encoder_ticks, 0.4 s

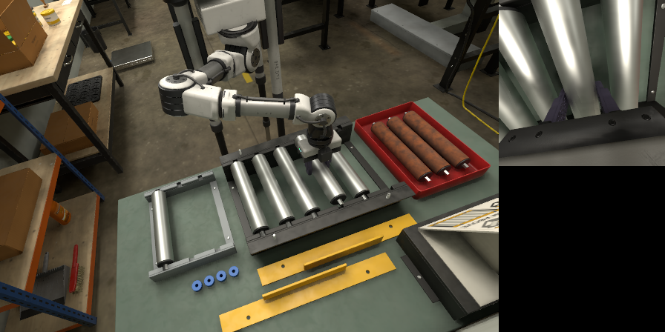R joints 47 104 -94 118 101 -80 69, 660 92 99, 0 1 -100, -1 100 1, 47. Torso joints 612. Base. Camera 1137 -170 768, -65 8 -76, 28 95 -15
2582,3232,981,3391,3199,1138,2836,47,612,0,0,2048

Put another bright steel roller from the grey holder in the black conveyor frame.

2579,3225,972,3392,3188,1143,2840,30,613,0,0,2048
